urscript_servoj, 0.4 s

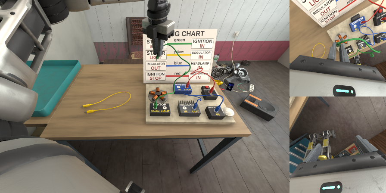R joints 157 82 -121 122 -63 115 -136, 280 -350 324, 0 0 -100, 0 -100 0, 110. L joints 113 36 -109 75 105 -83 24, 559 221 248, 15 -3 -99, -22 -98 -1, 12. Torso joints 398. Base. Head 29 46. Camera 111 39 473, 61 33 -72, 48 -88 0
servoj([2.7439, 1.4315, -2.1135, 2.1295, -1.0920, 2.0099, -2.3761]) # right
rq_move(0) # right
servoj([1.9741, 0.6245, -1.8958, 1.3076, 1.8381, -1.4454, 0.4121]) # left
rq_move(226) # left
set_torso([0.398])
set_base([0.000, 0.000, 0.0000])
set_head([0.5006, 0.7992])

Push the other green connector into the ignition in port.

servoj([1.9021, 0.4520, -1.9819, 1.4072, 1.5350, -1.1442, 1.0524]) # left
rq_move(254) # left
set_base([0.000, 0.000, -0.0001])
